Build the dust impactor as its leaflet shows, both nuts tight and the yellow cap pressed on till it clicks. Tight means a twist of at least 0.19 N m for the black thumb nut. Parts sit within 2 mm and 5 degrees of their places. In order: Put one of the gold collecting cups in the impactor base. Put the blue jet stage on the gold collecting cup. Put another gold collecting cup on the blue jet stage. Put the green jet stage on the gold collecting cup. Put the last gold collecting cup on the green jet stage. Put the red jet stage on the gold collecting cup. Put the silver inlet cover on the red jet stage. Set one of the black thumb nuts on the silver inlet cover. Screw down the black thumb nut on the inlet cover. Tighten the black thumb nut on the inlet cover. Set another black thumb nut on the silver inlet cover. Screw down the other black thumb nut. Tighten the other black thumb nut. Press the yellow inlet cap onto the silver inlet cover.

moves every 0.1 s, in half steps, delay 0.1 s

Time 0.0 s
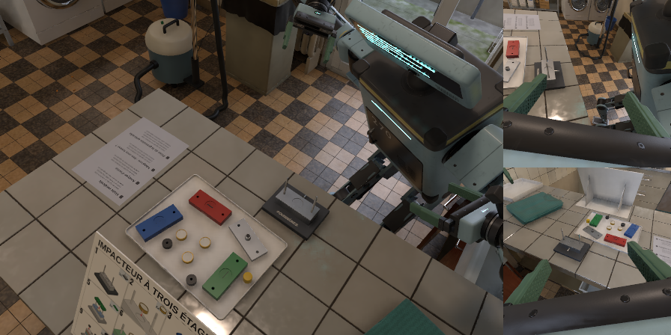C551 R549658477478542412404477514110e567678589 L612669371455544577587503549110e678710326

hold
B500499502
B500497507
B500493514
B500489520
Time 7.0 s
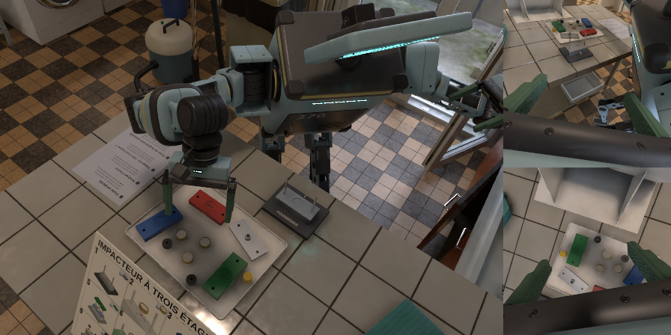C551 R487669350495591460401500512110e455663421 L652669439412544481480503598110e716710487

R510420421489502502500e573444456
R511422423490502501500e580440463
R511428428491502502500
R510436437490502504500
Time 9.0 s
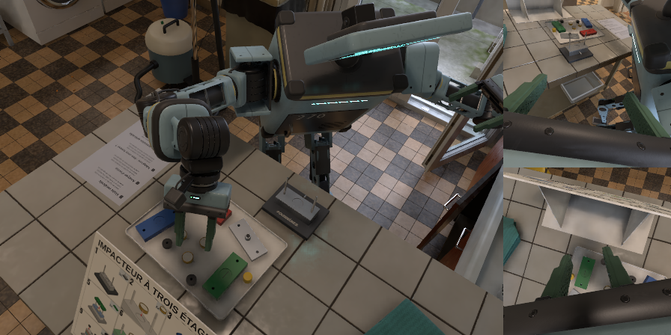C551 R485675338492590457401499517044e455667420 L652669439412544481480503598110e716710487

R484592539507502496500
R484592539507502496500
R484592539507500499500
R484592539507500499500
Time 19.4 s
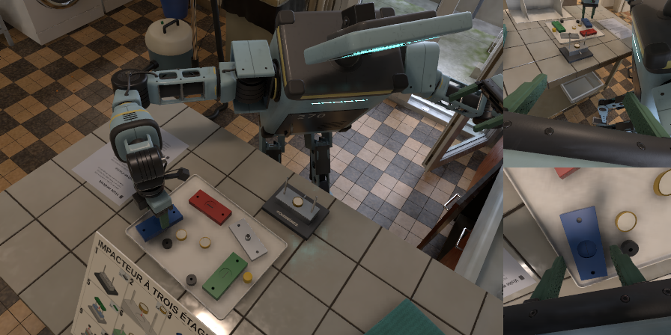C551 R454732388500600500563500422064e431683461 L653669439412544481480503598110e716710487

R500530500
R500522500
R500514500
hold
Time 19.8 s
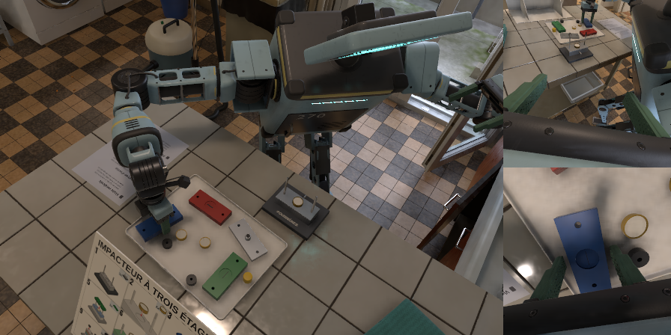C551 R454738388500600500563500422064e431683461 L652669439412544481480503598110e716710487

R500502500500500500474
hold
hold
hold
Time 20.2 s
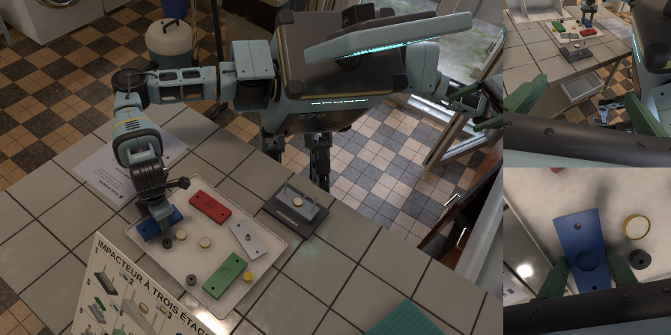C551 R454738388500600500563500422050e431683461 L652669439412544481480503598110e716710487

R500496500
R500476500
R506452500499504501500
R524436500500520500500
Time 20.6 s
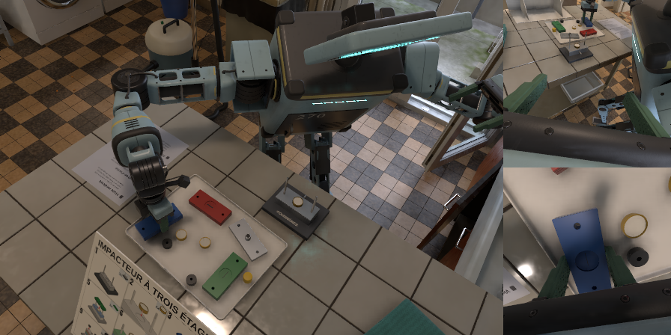C551 R454733388500600500562500422050e431683461 L652669439412544481480503598110e716710487

R545432497500536500500
R570444494500544500500
R591462493500544500500
R598474495501544499500
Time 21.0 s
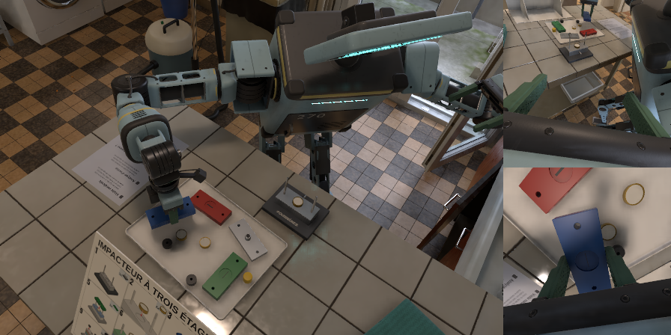C551 R469722387499600500536500407050e433683453 L652669439412544481480503598110e716710487

R597474494501546499500
R598472492500546500500e526498433
R599472494500546500500e533494429
R598472492500546500500e539494427
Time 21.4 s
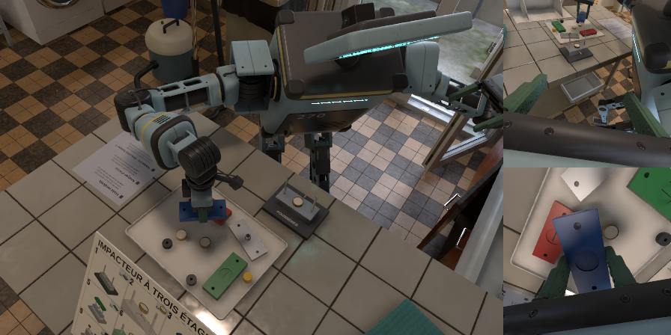C551 R490716385499600500503500400050e439683438 L652669439412544481480503598110e716710487

R598474492499546499500e545494427
R597474494499544499500e550486430
R597472494499544499500e551476435
R599474494501546499500e558458436
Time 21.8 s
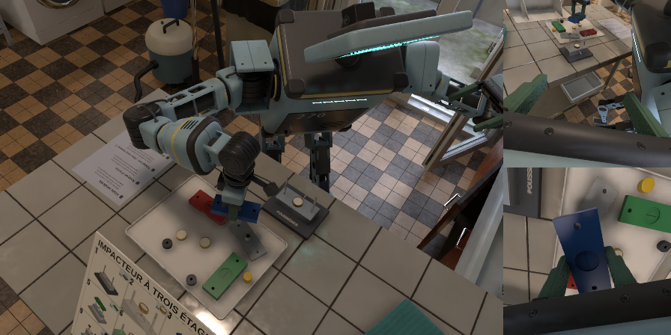C551 R511710384500600499469499405050e450680423 L652668439412544481480503598110e716710487

R598474495501546499500e560452441
R588472493499540499500e557450456
R574480495499534499500e550460466
R550486495500524500500
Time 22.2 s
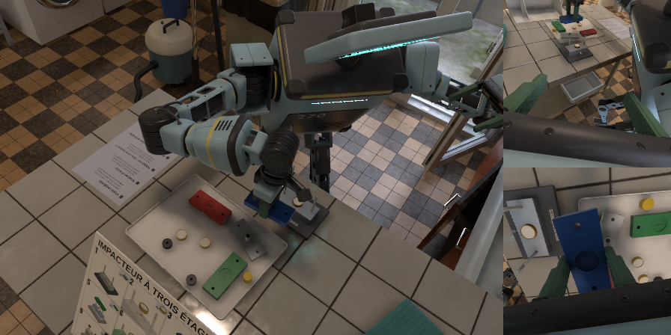C551 R531706383500600500442500418050e463670413 L653669439412544481480503598110e716710487

R528492499500514500500
R513494499
hold
hold
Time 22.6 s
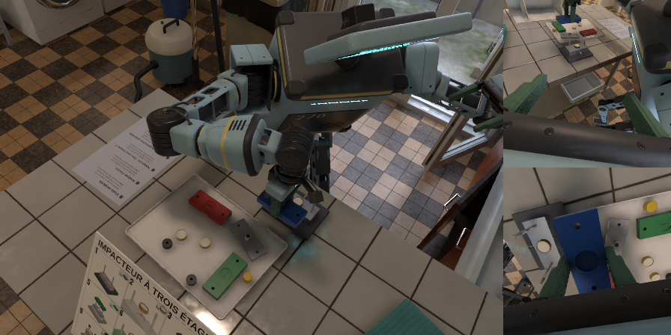C551 R534705382500600500437500422050e466669411 L652669439412544481480503598110e716710487

hold
R517500522
R537500547
R551498562500500500500
R555498566
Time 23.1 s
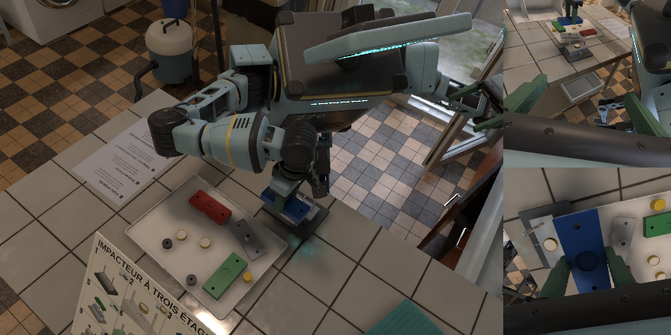C551 R540705389500600499437499422050e469668409 L652669439412544481480503598110e716710487

R549500561
R537502550
R523510531501500499500
R509516513e506500497
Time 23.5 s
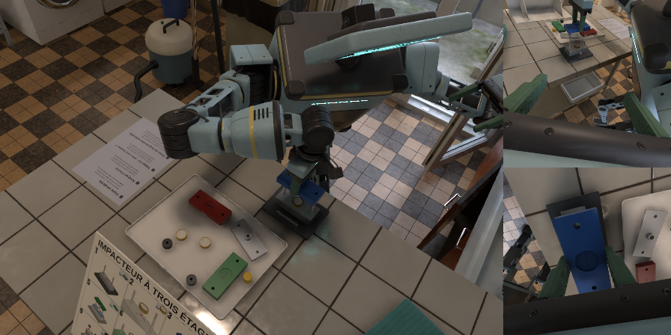C551 R549705401500600500437500422050e474667406 L653669439412544481480503598110e716710487

R501518501e500502500
R501518499
R500520500
R499518501
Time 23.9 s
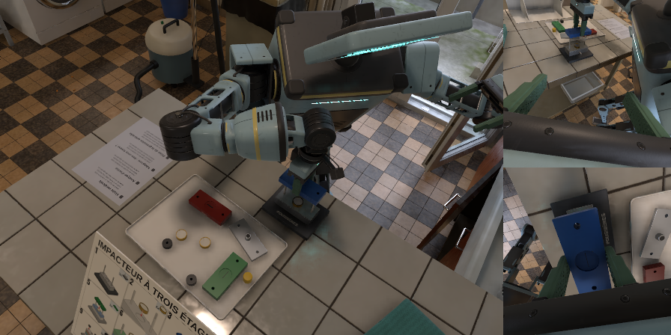C551 R550710402500600500437500422050e474668406 L652669439412544481480503598110e716710487

R500512500
hold
R500498500
hold
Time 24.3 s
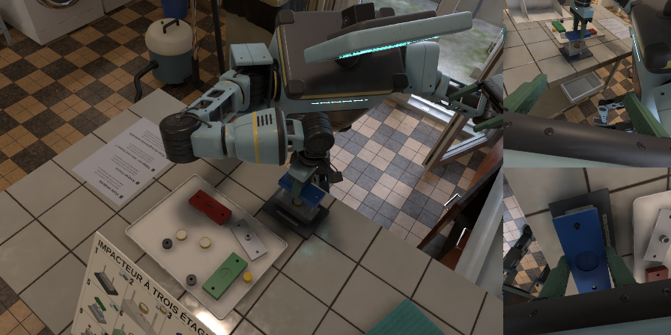C551 R550712402500600500437500422050e474669406 L652669439412544481480503598110e716710487

hold
R500502500
R500506500
R501508501
R501508501
R500506500
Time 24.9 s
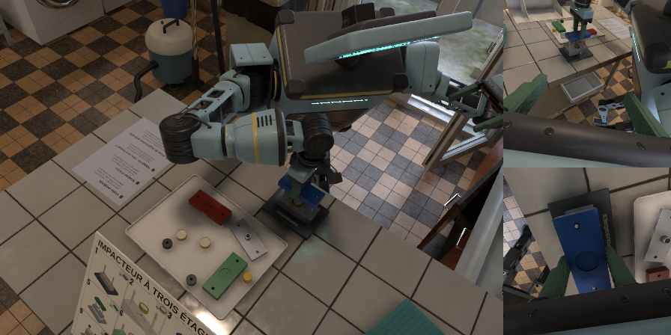C551 R550713402500600500437500422050e474670406 L652669439412544481480503598110e716710487

hold
hold
hold
R500516500
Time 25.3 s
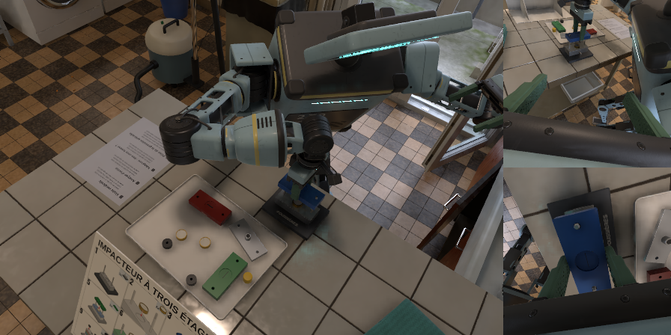C551 R550714402500600500437500422050e474670406 L652669439412544481480503598110e716710487

R500534500
R499544501
R500542500
R501534501
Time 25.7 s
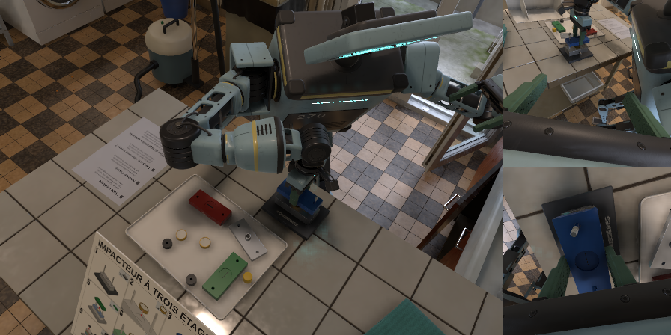C551 R550723402500600500437500422050e473675405 L652669439412544481480503598110e716710487

R501524501
R500516500
R500512500
hold
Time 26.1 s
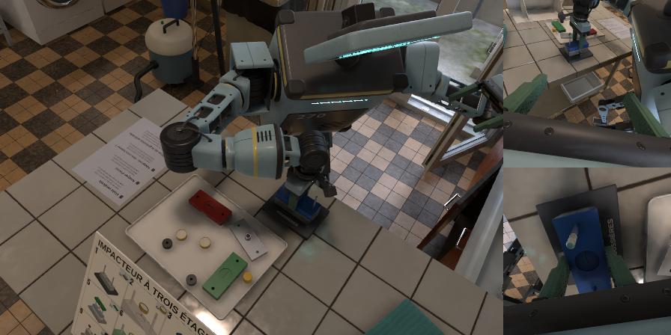C551 R550727402500600500437500422050e473677405 L652669439412544481480503598110e716710487

hold
R500502500501500501511
hold
hold
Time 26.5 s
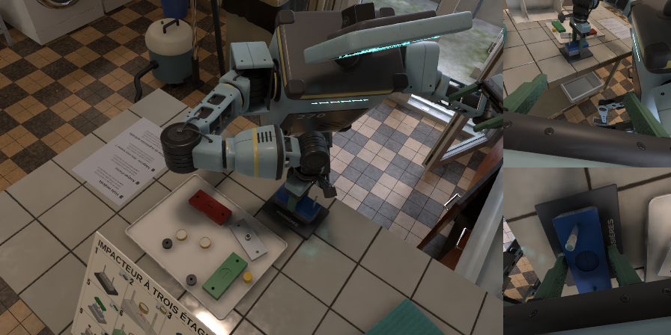C551 R550727402499600500437500422061e473677405 L652669439412544481480503598110e716710487

hold
R500496500
R500474500e497478503
R500446500
R501422501
